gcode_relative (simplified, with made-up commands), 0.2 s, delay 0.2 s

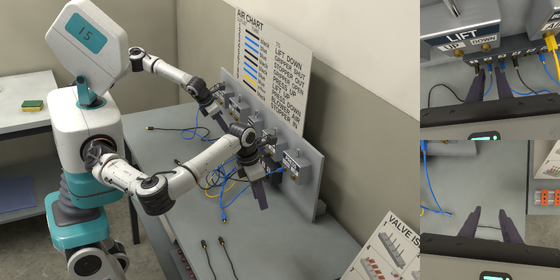R 479 -465 1078, 27 -3 -96, -14 -99 0, 45. L 632 124 983, 50 -2 -86, -5 -100 0, 25. Base. Camera -124 -1472 2010, 34 78 -52, 92 -39 1

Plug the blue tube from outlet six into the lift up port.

T2 G91 G1 X-18.3 Y-37.9 Z22.4 A-0.2 B-0.7 C-8.4 S24.6
